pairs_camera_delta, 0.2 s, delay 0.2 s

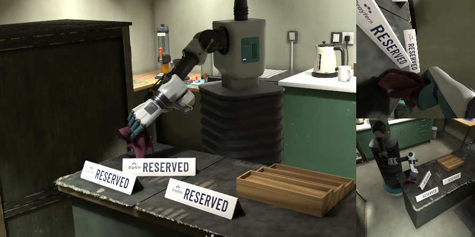R -155 62 1741, -56 70 45, -39 26 -89, 0, tips 15 35 123, 17 55 122, 6 46 61, -10 43 56, -22 42 51. Base. Camera 600, -5 -96 -26

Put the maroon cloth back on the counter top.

position x=+2 y=+49 z=+13 rotation rx=-0.1 ry=+0.4 rz=-0.1 grip=+2 thumb thumb_x=+0 thumb_y=-10 thumb_z=+1 index index_x=-1 index_y=+14 index_z=+2 middle middle_x=+0 middle_y=-3 middle_z=+7 ring ring_x=-1 ring_y=-1 ring_z=+6 little little_x=+1 little_y=-2 little_z=+7 | base forward=+0 left=+0 turn_left=+0.0
